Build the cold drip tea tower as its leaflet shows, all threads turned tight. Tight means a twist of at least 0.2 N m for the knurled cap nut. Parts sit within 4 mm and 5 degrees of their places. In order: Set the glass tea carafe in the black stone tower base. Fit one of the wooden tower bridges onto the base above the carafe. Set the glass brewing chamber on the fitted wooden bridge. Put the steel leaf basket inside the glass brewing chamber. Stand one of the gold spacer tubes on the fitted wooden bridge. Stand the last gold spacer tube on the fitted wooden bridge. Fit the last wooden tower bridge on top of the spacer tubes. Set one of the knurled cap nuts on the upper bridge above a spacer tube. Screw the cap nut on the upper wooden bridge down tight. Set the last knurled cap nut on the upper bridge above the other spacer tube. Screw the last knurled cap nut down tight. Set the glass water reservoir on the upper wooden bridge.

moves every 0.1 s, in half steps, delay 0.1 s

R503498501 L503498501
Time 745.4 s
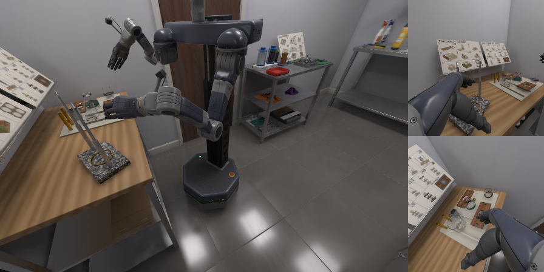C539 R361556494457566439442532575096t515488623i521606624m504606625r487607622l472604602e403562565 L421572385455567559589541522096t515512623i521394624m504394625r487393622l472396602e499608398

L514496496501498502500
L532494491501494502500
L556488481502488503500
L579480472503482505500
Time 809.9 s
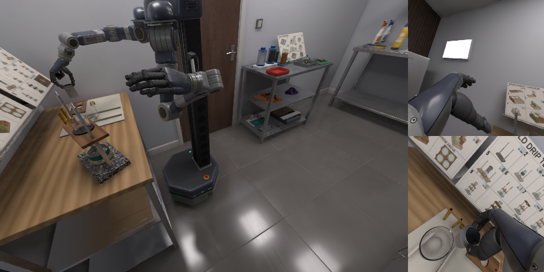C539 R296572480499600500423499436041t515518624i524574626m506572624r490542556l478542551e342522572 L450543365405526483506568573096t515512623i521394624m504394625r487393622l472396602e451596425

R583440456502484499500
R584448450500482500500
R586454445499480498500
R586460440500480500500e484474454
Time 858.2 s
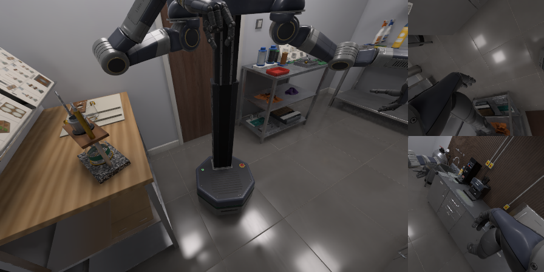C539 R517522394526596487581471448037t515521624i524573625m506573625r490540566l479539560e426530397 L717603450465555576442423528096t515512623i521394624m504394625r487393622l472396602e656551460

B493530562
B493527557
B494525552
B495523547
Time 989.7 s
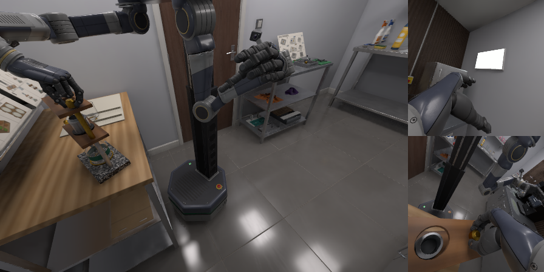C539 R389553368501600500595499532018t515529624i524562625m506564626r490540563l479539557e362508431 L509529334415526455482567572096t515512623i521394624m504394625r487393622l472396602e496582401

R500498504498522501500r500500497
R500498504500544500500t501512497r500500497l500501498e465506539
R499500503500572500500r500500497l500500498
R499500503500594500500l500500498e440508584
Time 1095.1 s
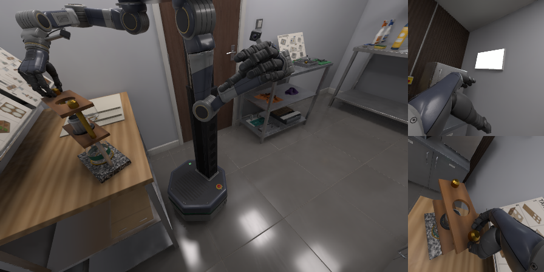C539 R354554396499600500493500400031t515523624i524569626m506570625r490540566l479539559e344496499 L509529334415526455482567572096t515512623i521394624m504394625r487393622l472396602e496582401

R499504503500576500500i500503500
R498504501501580502500
R498504501503590501500i499503500
R501504502503598501500t500500501
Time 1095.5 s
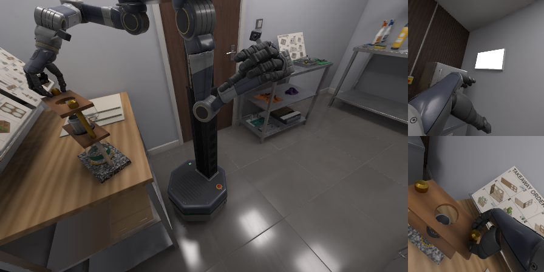C539 R354554397500600500439500421032t514523624i524570625m506570625r490540566l479539559e343493489 L509529334415526455482567572096t515512623i521394624m504394625r487393622l472396602e496582401

R499504503501602502500e508484391
R499504503501604502500t501500501
R501504502501606502500e521500390
R503504501503604501500t504501500i501500500e532484397
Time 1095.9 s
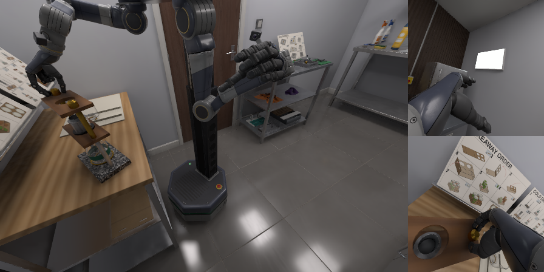C539 R354554397500600500400500496033t512523625i523572625m506570625r490540566l479539559e345491466 L509529334415526455482567572096t515512623i521394624m504394625r487393622l472396602e496582401

R503504501503582501500t505500500i501499500e534470424
R503504501501554502500e531468449
R502504503501530502500t504500500
R501504506
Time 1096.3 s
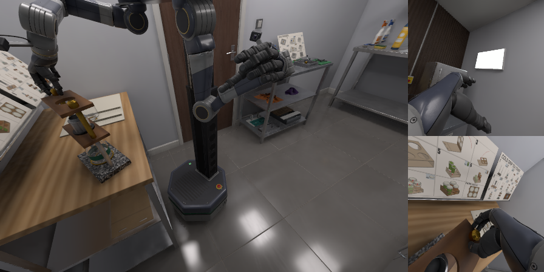C539 R354554396500600500407500538031t514524624i524571625m506570625r490540566l479539559e350485455 L509529333415526455482567572096t515512623i521394624m504394625r487393622l472396602e496582401

Ri500499500
Rt503499500
hold
R501504502502496499500
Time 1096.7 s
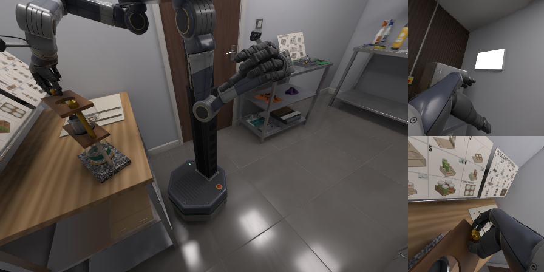C539 R354554396500600500408500540032t516523624i524570625m506570625r490540566l479539559e350485455 L509529334415526455482567572096t515512623i521394624m504394625r487393622l472396602e496582401

R501504502502490499500e501494502
R501504502500472500500t501500501
R501504502500450500500
R500504504502426499500t499499501
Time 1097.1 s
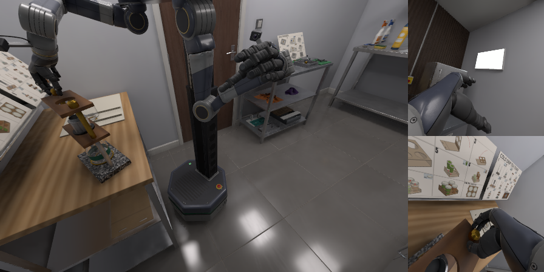C539 R354554396500600500403500525031t518524624i524570625m506570625r490540566l479539559e349483459 L509529334415526455482567572096t515512623i521394624m504394625r487393622l472396602e496582401

R501504506502408499500e471510585
R502504508500398500500t496497500e465542602
R502504508500396500500t495497500e470548611
R500504507501400502500t494497500e483542605
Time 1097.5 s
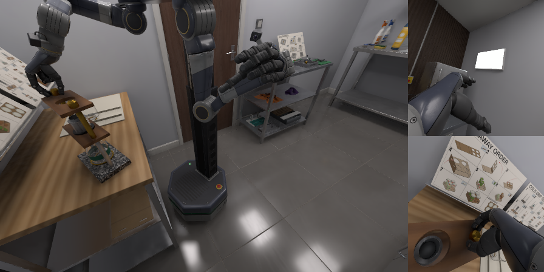C539 R354554396500600500410500457031t519525625i524570625m506570625r490540566l479539559e343489480 L509529334414526455482567572096t515512623i521394624m504394625r487393622l472396602e496582401

R500504504500404500500
R502504503500412500500t496498500e500526579
R501504502498420501500t497498500e504514558
R501504502498424501500e503516540
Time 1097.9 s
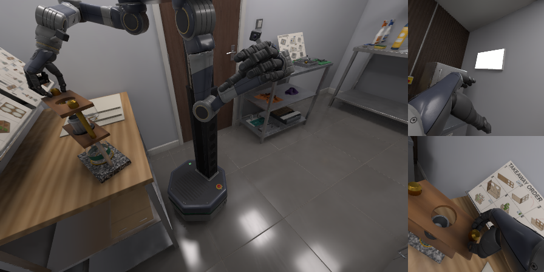C539 R354554396500600501458500409032t515523624i524570625m506570625r490540566l479539559e343494497 L509529334415526455482567572096t515512623i521394624m504394625r487393622l472396602e496582401

R498502504500426500500i499500500
R496502505500426500500
R498502504499424498500
R500502504500416500500e493564472
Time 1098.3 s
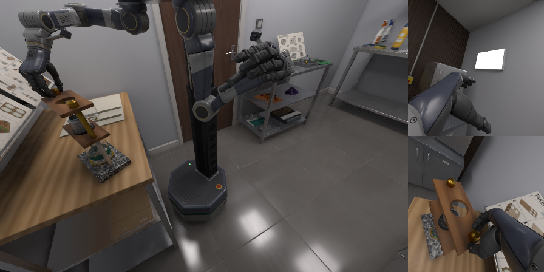C539 R354554396499600500512500401033t513522624i523571625m506570625r490540566l479539559e343505499 L509529334415526455482567572096t515512623i521394624m504394625r487393622l472396602e496582401

R504502502500408500500t501500500i501500500
R504502502500402500500t502501500e494536431
R504502502500398500500
R504502502500396500500e502502401
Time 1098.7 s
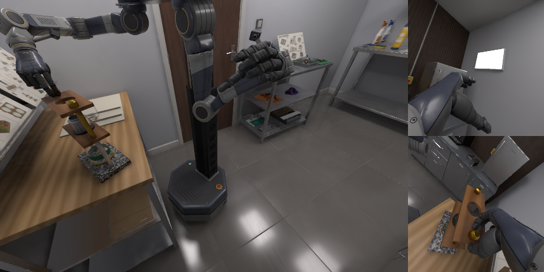C539 R354554397499600499573500432033t514522624i524571625m506570625r490540566l479539559e341513485 L509529334415526455482567572096t515512623i521394624m504394625r487393622l472396602e496582401

R504502502502398499500t501501500
R502502503502420499500
R502502503500446500500
R502500503501470502500
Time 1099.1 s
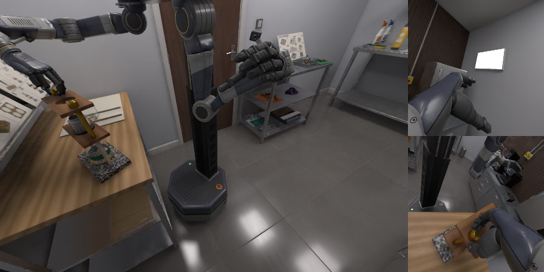C539 R354554396501600499599499490033t516522625i524570625m506570625r490540566l479539559e343512468 L509529334415526455482567572096t515512623i521394624m504394625r487393622l472396602e496582401

R502500503501488502500t498502500e504492486
hold
Rt497503499i501500501
Ri500497500m500497500
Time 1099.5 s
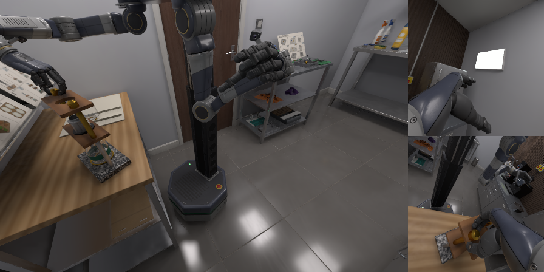C539 R354554397500600500600500499034t517522625i524571625m506570625r490540566l479539559e343511466 L509529334415526455482567572096t515512623i521394624m504394625r487393622l472396602e496582401

Ri500495500m500496500
Rt499500500i500494500m500496500
Rt500499501i500494500m500496501
R499502503t501499500i500494499m500496500
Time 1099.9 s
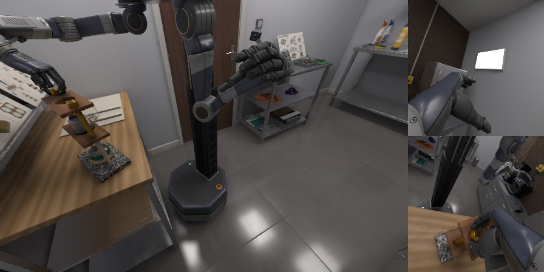C539 R354554396501600500600499499028t514524624i524567626m506566625r490540566l479539559e343511466 L509529334415526455482567572096t515512623i521394624m504394625r487393622l472396602e496582401

Ri500493499m500495500
Rm500494500
Rt500502500i499499500m500499500
Rt501509499i499497499m500497498r500500498l500500499
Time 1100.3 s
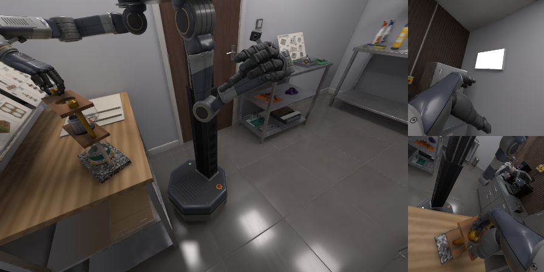C539 R355554396501600500600499499023t515523624i525562626m507561626r490540566l479539559e343511466 L509529334415526455482567572096t515512623i521394624m504394625r487393622l472396602e496582401

Rt501515497i498494498m499495497r500500497l500500497
Rt501516496i498492497m499493496l501500497
Rt501516496i498490497m500491497r500500497
R499502503500502500500t501515496r500500497l501501498
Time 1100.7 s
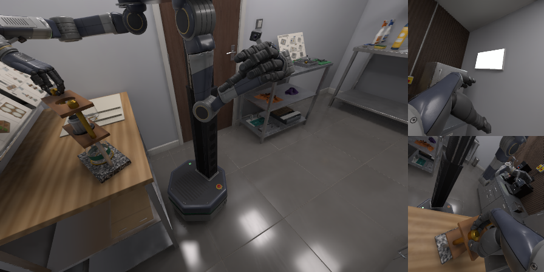C539 R354554396501600500600499499018t515528624i523562625m506561625r491540563l479539557e343511466 L509529334415526455482567572096t515512623i521394624m504394625r487393622l472396602e496582401

R499502503500518500500m500492497l500500498
R500502504500542500500r500500497l500500498
R499502505498570501500l500500498e487508577
R498502504498592501500t503515496r500500497l500501498
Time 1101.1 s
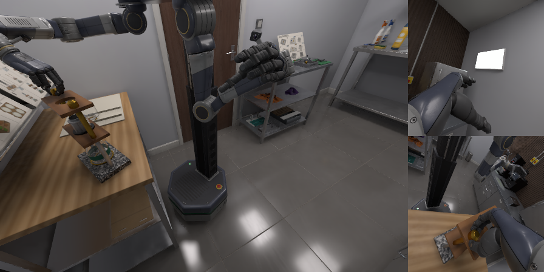C539 R354554396500600500597500477018t513528624i523561625m506561625r491540560l479540554e342512475 L509529334415526455482567572096t515512623i521394624m504394625r487393622l472396602e496582401

R498502504500604500500e495500603
R498502504500606500500
R499502503498600501500t505515496r499501499l500501499e505468579
R500502504498592501500e508440560
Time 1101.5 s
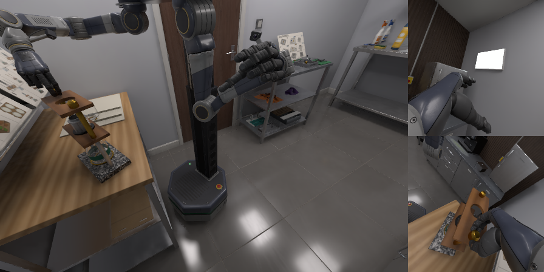C539 R354554396499600500554500416018t513528624i524561625m506561625r491540558l479541552e342509495 L509529334415526455482567572096t515512623i521394624m504394625r487393622l472396602e496582401

R500502504499584498500e510422541
R500502504499576498500r500502499l500501499
R501502506500572500500e506456503
R503504505500574500500e498500489
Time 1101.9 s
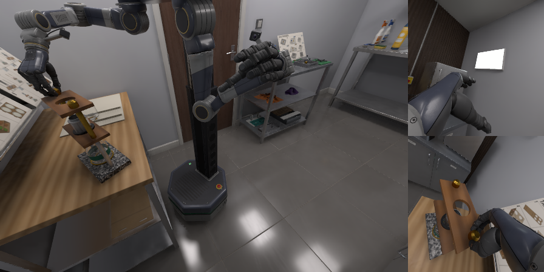C539 R354554396500600500496500400018t513528624i524561625m506561625r490542557l478542551e344495500 L509529334415526455482567572096t515512623i521394624m504394625r487393622l472396602e496582401

R503504505500578500500e491528473
R503502505500582500500
R503504505501590502500
R505504504503596501500e500478402
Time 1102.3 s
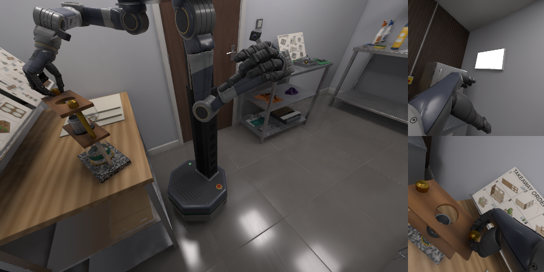C539 R354554396500600500440500420018t513528624i524561625m506561625r490542556l478542551e342496490 L509529334415526455482567572096t515512623i521394624m504394625r487393622l472396602e496582401

R505504504502602499500
R504504502500606500500t506515496m499491496r500501499e514494385
R505504504503606501500e524490386
R505504504503604501500e538462394
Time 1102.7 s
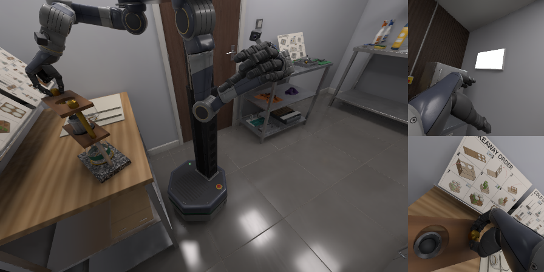C539 R354554396500600499401500484018t513528624i524561625m506561625r490543556l478542551e344493467 L509529334415526455482567572096t515512623i521394624m504394625r487393622l472396602e496582401

R505504501503584501500e538454422
R505504501502558499500e530470448
R504502502502532499500
hold
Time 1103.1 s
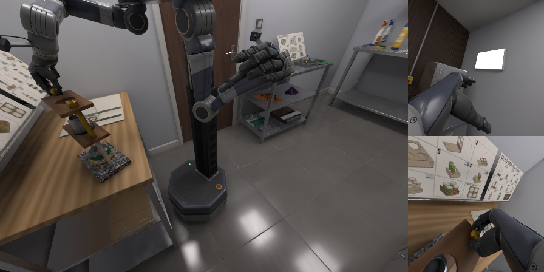C539 R354554397500600500408499538018t514528624i524561625m505561625r490543556l478542551e350486455 L509529334415526455482567572096t515512623i521394624m504394625r487393622l472396602e496582401

hold
hold
R505502501500496500500t504509498i499495498m500495498
R505504501500490500500t501501500i500499500m500499500
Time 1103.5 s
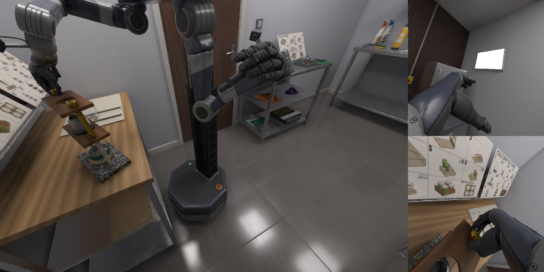C539 R354554397499600501408499539018t514529624i524561625m505561625r490543556l478542551e350486455 L509529334415526455482567572096t515512623i521394624m504394625r487393622l472396602e496582401

R504504502499470498500t500499500i500501500m500501500e495490519
R503504501501448497500t499497500i500502500m500502500
R503504501502424499500t499496500i500503500m500504500
R503504501500404500500t499495500i500507500m500507500r500499501l500499501e471512585
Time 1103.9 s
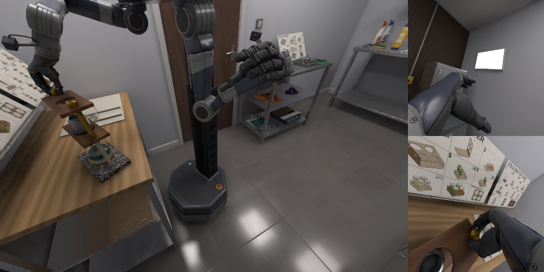C539 R354554397499600501400499503023t515526624i524564625m505564625r490543556l478542551e348484463 L509529334415526455482567572096t515512623i521394624m504394625r487393622l472396602e496582401

R504504502499398498500t500494500i500507500m500507500r500499502l501498504e467530605
R503504505499398498500i500507500m501505500r500498506l500499503e473548611
R502504503500398500500t500496501i501505500r500499504l501498505
R502504503500400500500t500500501i501502500r500499508l501498506
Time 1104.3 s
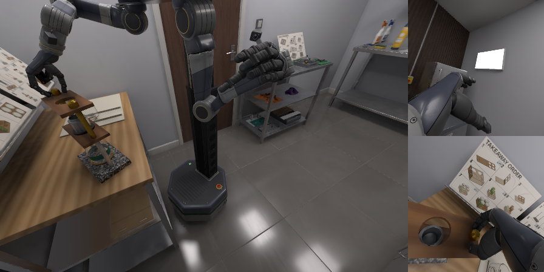C539 R354554396499600501426500432035t515521624i523572625m506570625r490541561l478540555e343491486 L509529334414526455482567572096t515512623i521394624m504394625r487393622l472396602e496582401

R501504502500408500500t500505500i500498500m500498500r500499505
R499504503500418500500t499511498i499494499m500495498r500500501l500501500
R498504504497424499500t499516496i499491499m500492498r500500497l500500497e502538538
R499502503497424499500t500512497m500495498l501500497
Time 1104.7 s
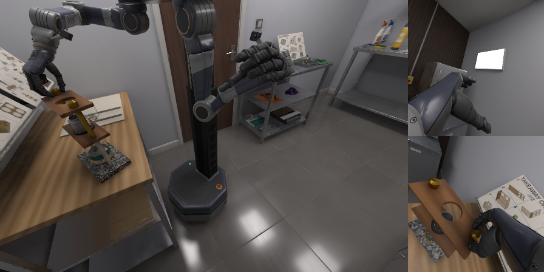C539 R355554396500600500482500402022t517529623i523567624m506566624r490540563l479539557e343499499 L509529334415526455482567572096t515512623i521394624m504394625r487393622l472396602e496582401

R499502503498424501500t499506499i500497500m500498500r500500497l501501498
R498502501500420500500t497501500i500502501m500500501r500500497l501501498e494552482
R498502501500412500500t497499501i501503501m500501501l500500498e494540462
R500502500500404500500t496497501i501503501r499501498l500500498
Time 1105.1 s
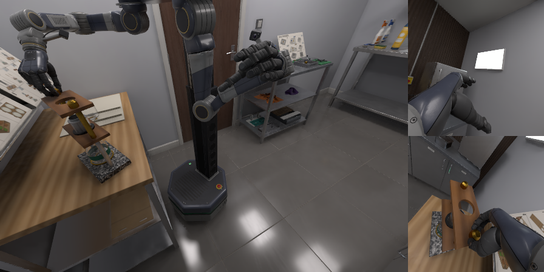C539 R354554397499600500541500409022t517529623i523566625m506566624r491540560l479540554e342509496 L509529334415526455482567572096t515512623i521394624m504394625r487393622l472396602e496582401

R502502499500400500500t498497500m500501500r499501499l500501500e495532421
R503504501500398500500t498500500i500499500m500499500r500501501l500500501
R504504502502396499500t499496501i500503501m500504501r500499504l500499504e506500399
R503502505502404499500i500504501r500499504l500499503
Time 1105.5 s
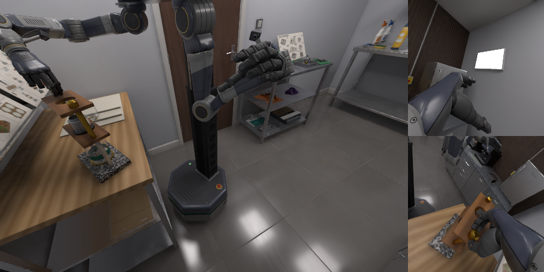C539 R354554396500600499593499463026t515526624i523567625m506567625r490541561l479540555e342513477 L509529334415526455482567572096t515512623i521394624m504394625r487393622l472396602e495582401

R502502503500428500500t500496500i501505500
R502504503501456502500t500498500i501504500r500500502l500500502e509490453
R502504503501480502500i501503500m500501500r500500502
Rt498499500i500501500r500500502l500500502
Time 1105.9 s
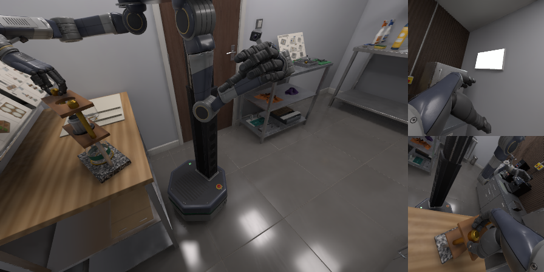C539 R354554396500600499600500498032t516523624i524571625m506570625r490540565l478539558e343511467 L509529334415526455482567572096t515512623i521394624m504394625r487393622l472396602e496582401

Rt498499500
Rt497499500r500500501
Rt498504500i500496500m500495500
Rt499505500
Ri500496500m500495500
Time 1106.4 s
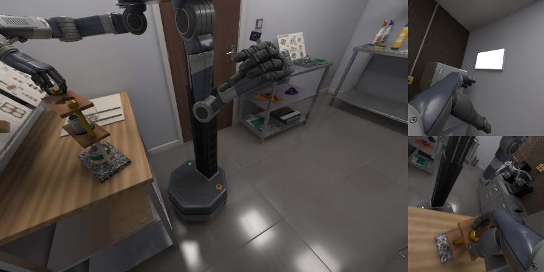C539 R354554396500600500600500499028t515524625i524569625m506566625r490540566l478539560e343511466 L509529334415526455482567572096t515512623i521394624m504394625r487393622l472396602e496582401

Rt500505500i500496500m500495500
Rt500505500i500496500m500495500
Rt500505500i500496500m500495500
Rt500506499i500496500m500500499
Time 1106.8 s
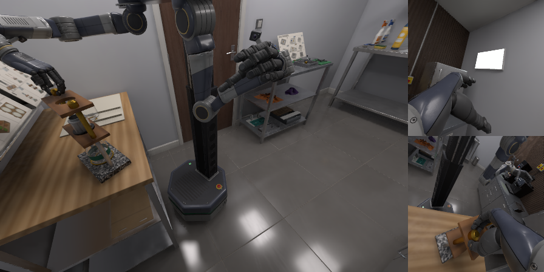C539 R354554396500600499600500499021t515527625i524564625m506562626r490540566l478539560e343511466 L509529334415526455482567572096t515512623i521394624m504394625r487393622l472396602e496582401

Rt500502499i500496500m500501499
Ri500495500
Rt500510498i499497499m500495499r500500499
Rt501520494i498494497m500491497r500500497l501500497
R499504503t502528491i498490496m499488496
R501504502499506498500m499489495r500500497
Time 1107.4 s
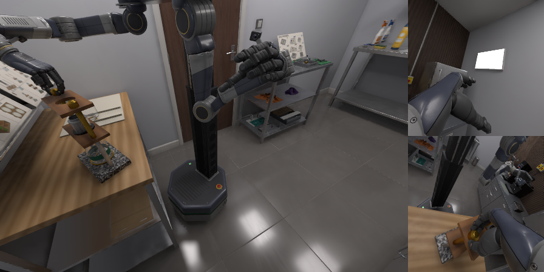C539 R354554396500600500600500499018t515529624i523562625m506561625r490540564l479539558e343511466 L509529334415526455482567572096t515512623i521394624m504394625r487393622l472396602e496582401

R502504503499526498500t502525491r500500497l501501498
R502504503500552500500t503524492i498489496m500488495l501501498e490512554
R501504502500582500500r500500497l500500498e489510583
R501504502499602498500l500500498
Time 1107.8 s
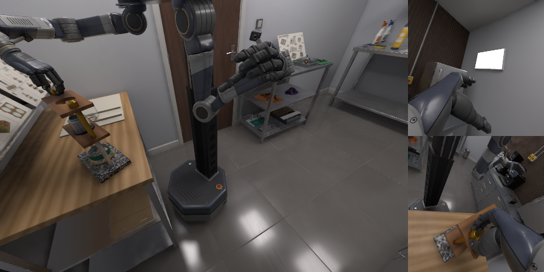C539 R354554396499600500596501471017t513530624i524562625m506561625r490540561l479540555e341512478 L509529334415526455482567572096t515512623i521394624m504394625r487393622l472396602e496582401

R501504502499610498500r500501497l500500498e498498603
R501504502499608498500
R501502502499596498500i498490497r500501498l500501498e507450570
R501502502499588498500t507525491
